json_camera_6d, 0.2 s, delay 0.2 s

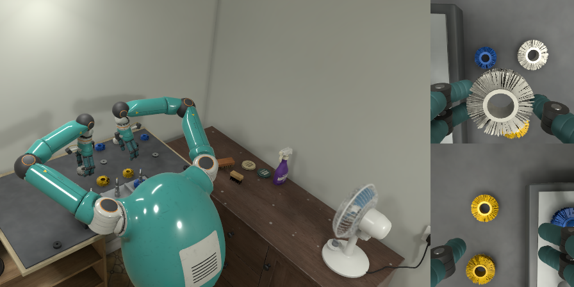R -398 40 1928, 0 77 64, 69 46 -56, 65, tips 0 -42 146, 12 40 146, -12 41 146. L -568 110 1824, -18 83 52, -64 -50 58, 50, tips 0 33 145, 12 -33 146, -12 -34 147. Base. Camera 1323, 11 -82 -56
{"right": {"position": [-0.398, 0.040, 1.928], "rotation": [0.727, -0.436, 0.531, 0.687, 0.462, -0.561], "gripper": 0.065, "thumb": [0.000, -0.042, 0.146], "index": [0.012, 0.040, 0.146], "middle": [-0.012, 0.041, 0.146]}, "left": {"position": [-0.568, 0.110, 1.824], "rotation": [-0.745, 0.225, -0.628, -0.641, -0.502, 0.581], "gripper": 0.050, "thumb": [0.000, 0.033, 0.145], "index": [0.012, -0.033, 0.146], "middle": [-0.012, -0.034, 0.147]}, "base": [0.000, 0.000, 0.000]}

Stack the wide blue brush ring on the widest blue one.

{"right": {"position": [-0.472, 0.016, 2.015], "rotation": [0.198, -0.696, 0.691, 0.977, 0.193, -0.085], "gripper": 0.066, "thumb": [0.000, -0.042, 0.146], "index": [0.012, 0.041, 0.146], "middle": [-0.012, 0.042, 0.146]}, "left": {"position": [-0.514, 0.127, 1.758], "rotation": [-0.342, 0.424, -0.839, -0.929, -0.289, 0.233], "gripper": 0.035, "thumb": [0.000, 0.019, 0.142], "index": [0.012, -0.024, 0.144], "middle": [-0.012, -0.022, 0.145]}, "base": [0.000, 0.000, 0.000]}
